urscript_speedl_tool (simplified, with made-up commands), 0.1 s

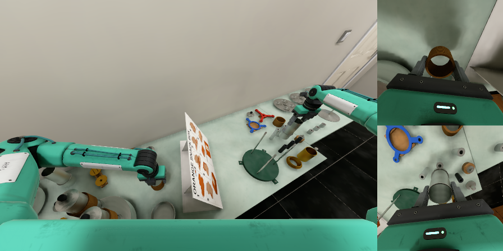R 640 545 525, 0 100 -1, 100 0 7, 55. L -157 636 218, 0 100 0, 100 0 6, 66. Base. Head 0 47. Camera 721, 0 73 68, 100 0 0

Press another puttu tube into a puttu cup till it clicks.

right: speedl(in_tool([-0.004, -0.018, -0.223, 0.00, 0.00, 0.00]), a=5)
right: rq_move(151)
left: speedl(in_tool([0.009, -0.001, -0.170, 0.00, 0.01, 0.30]), a=5)
left: rq_move(102)
set_base([0.000, 0.000, 0.00])
set_head([0.00, 0.00])
